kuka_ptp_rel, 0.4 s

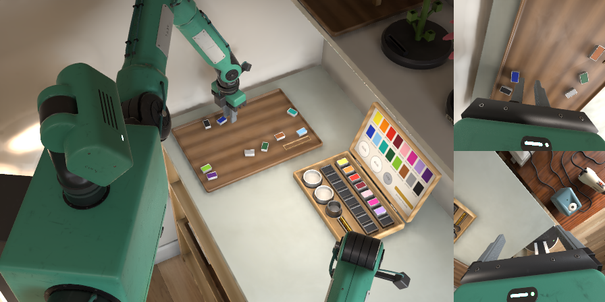R joints 63 9 -72 92 -117 103 -105, 540 51 237, 0 0 -100, 0 -100 0, 110. L joints 30 100 -96 88 115 -26 19, 192 743 57, 1 -1 -100, 74 -67 1, 22. Torso joints 842. Camera 401 -592 1509, -11 63 -77, 99 12 -4

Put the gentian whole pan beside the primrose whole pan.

R: PTP_REL {A1 -0.05, A2 0.02, A3 -0.04, A4 -0.06, A5 -0.04, A6 -0.08, A7 -0.06}
L: PTP_REL {A1 1.42, A2 -1.11, A3 -5.70, A4 -4.15, A5 10.18, A6 1.89, A7 -9.96}
